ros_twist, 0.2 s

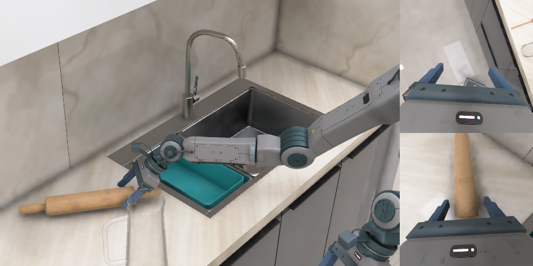R 847 -372 37, 69 11 -72, 16 -99 0, 84. L 439 373 399, 41 15 -90, 34 -94 0, 110. Camera 785 1169 1342, -8 -81 -57, -100 8 3

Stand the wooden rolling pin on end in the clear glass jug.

right_twist: {linear: {x: 0.024, y: 0.002, z: -0.035}, angular: {x: 0.00, y: 0.00, z: 0.00}}
right_gripper: {position: 0.084}
left_twist: {linear: {x: 0.000, y: 0.000, z: 0.000}, angular: {x: 0.00, y: 0.00, z: 0.00}}
left_gripper: {position: 0.110}
